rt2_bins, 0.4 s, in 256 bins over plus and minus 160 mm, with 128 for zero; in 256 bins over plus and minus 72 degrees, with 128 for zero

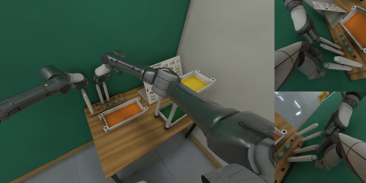R 813 49 239, 40 4 -91, -12 99 -1, 26, tips 15 30 134, 26 72 136, 7 72 135, -11 43 71. L 774 193 239, 32 19 -93, -51 86 0, 25, tips 15 -30 134, 26 -71 135, 7 -71 135, -11 -44 71. Base. Head -15 45. Camera 136 -20 772, 68 -18 -71, -26 -97 0

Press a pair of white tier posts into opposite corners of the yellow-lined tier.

0 128 128 125 128 128 128 191 128 128 128 128 128 128 128 128 128 128 128 128 128 127 125 128 128 128 192 128 128 128 128 128 128 128 128 128 128 128 128 128 128 128 128 128
